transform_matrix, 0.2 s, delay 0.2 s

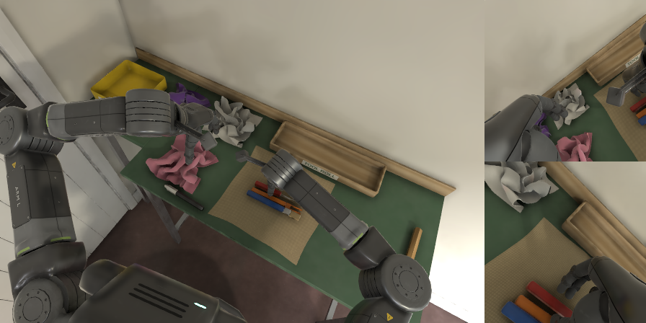R 547 16 32, -20 -2 -98, 98 8 -20, 28, tips 15 25 125, 24 69 126, 6 69 126, -10 40 66, -22 39 59. L 467 194 226, 0 0 -100, -100 0 0, 91, tips 15 7 124, 24 -97 126, 6 -101 125, -10 -40 67, -21 -39 60. Base. Camera 164 -59 775, 47 23 -85, 49 -87 4
right matrix: -0.086 0.976 -0.198 0.547 0.996 0.083 -0.021 0.016 -0.004 -0.199 -0.980 0.032; gripper: 0.028; thumb: 0.015 0.025 0.125; index: 0.024 0.069 0.126; middle: 0.006 0.069 0.126; ring: -0.010 0.040 0.066; little: -0.022 0.039 0.059
left matrix: 0.000 -1.000 -0.004 0.467 -1.000 0.000 -0.001 0.194 0.001 0.004 -1.000 0.226; gripper: 0.091; thumb: 0.015 0.007 0.124; index: 0.024 -0.097 0.126; middle: 0.006 -0.101 0.125; ring: -0.010 -0.040 0.067; little: -0.021 -0.039 0.060
base: 0.000 0.000 0.000

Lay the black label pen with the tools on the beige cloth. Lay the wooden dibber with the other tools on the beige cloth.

right matrix: -0.209 0.964 -0.166 0.552 0.978 0.206 -0.035 -0.019 0.001 -0.170 -0.985 0.067; gripper: 0.038; thumb: 0.015 0.020 0.125; index: 0.024 0.073 0.126; middle: 0.006 0.073 0.126; ring: -0.010 0.040 0.065; little: -0.021 0.039 0.058
left matrix: -0.009 -1.000 -0.023 0.454 -1.000 0.009 -0.004 0.201 0.004 0.023 -1.000 0.193; gripper: 0.056; thumb: 0.015 -0.012 0.124; index: 0.024 -0.078 0.126; middle: 0.006 -0.081 0.125; ring: -0.010 -0.040 0.066
